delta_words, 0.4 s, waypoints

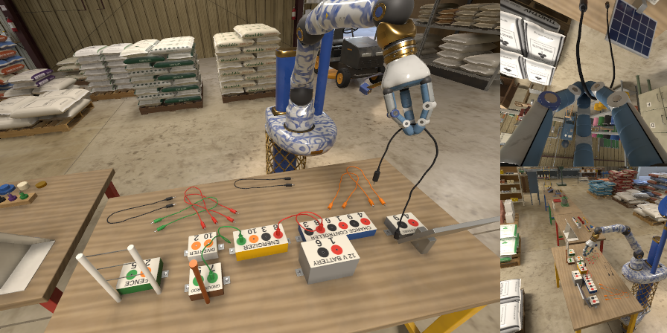R 346 248 451, 19 85 -50, 98 -15 11, 0, tips 0 -5 149, 6 4 149, -7 4 148. Base. Camera 714, -3 60 80, 100 6 0

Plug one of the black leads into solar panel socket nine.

R left 3 up 26 away 4 cw 1 open 1t500511494i487491492m511493493 B500500500
